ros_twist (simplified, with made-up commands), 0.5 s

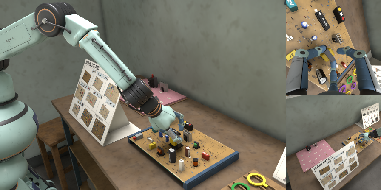R 508 -479 92, 58 1 -82, 44 -85 30, 38, tips 0 -31 146, 17 10 144, -26 15 146. Base. Camera 5 -1162 626, 44 80 -40, 85 -52 -9

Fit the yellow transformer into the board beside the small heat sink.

twist: {linear: {x: 0.000, y: -0.001, z: -0.018}, angular: {x: 0.01, y: -0.04, z: 0.02}}
gripper: {position: 0.023}
thumb: {thumb_x: 0.000, thumb_y: 0.000, thumb_z: 0.000}
index: {index_x: 0.000, index_y: 0.000, index_z: 0.000}
middle: {middle_x: 0.000, middle_y: 0.000, middle_z: 0.000}
cmd_vel: {linear: {x: 0.000, y: 0.000}, angular: {z: 0.000}}
